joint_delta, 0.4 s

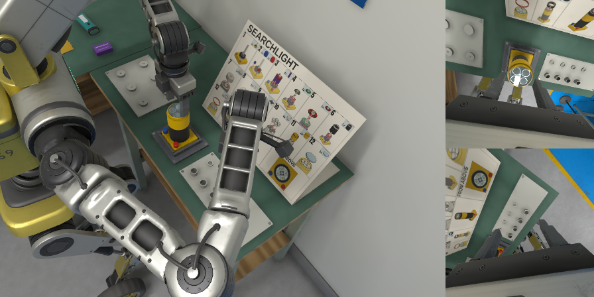R joints 110 72 -95 121 -78 99 -92, 353 -295 183, 0 0 -100, -62 -78 0, 80. L joints 107 8 -94 105 -74 84 -78, 325 -43 161, 0 0 -100, 11 -99 0, 57. Torso joints 354. Base. Camera 89 -610 860, 32 46 -83, 87 -49 6

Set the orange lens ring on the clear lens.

L500627485550493509423530 B500500500
